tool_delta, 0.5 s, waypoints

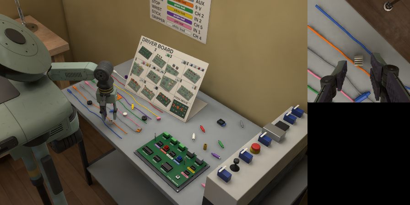R -210 937 1048, 0 100 0, -99 0 11, 37. Base. Camera 995, 0 63 77, 100 0 0

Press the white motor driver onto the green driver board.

R497500531500500499489 B500500500
